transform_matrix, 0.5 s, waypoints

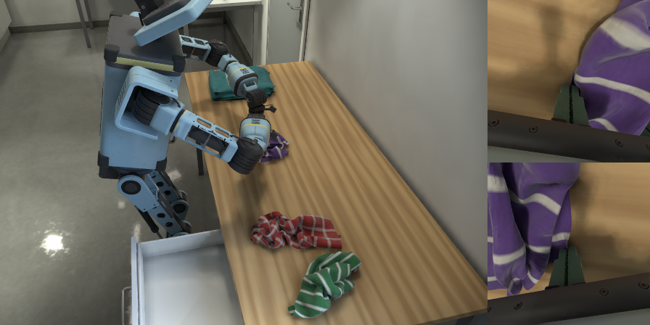R 404 -63 793, -1 7 -100, 31 -95 -7, 2. L 452 96 794, 1 -7 -100, 3 -100 7, 2. Base. Camera 98 -1362 1893, 15 75 -64, 98 -20 0
right matrix: 0.949 0.314 -0.011 0.404 0.314 -0.947 0.065 -0.063 0.010 -0.065 -0.998 0.793; gripper: 0.002
left matrix: 1.000 0.027 0.007 0.452 0.028 -0.997 -0.066 0.096 0.005 0.066 -0.998 0.794; gripper: 0.002
base: 0.000 0.000 0.000

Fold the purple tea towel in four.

right matrix: 0.959 0.283 0.032 0.405 0.281 -0.959 0.040 -0.070 0.042 -0.029 -0.999 0.820; gripper: 0.000
left matrix: 0.995 0.096 0.034 0.445 0.097 -0.995 -0.033 0.103 0.031 0.036 -0.999 0.823; gripper: 0.000
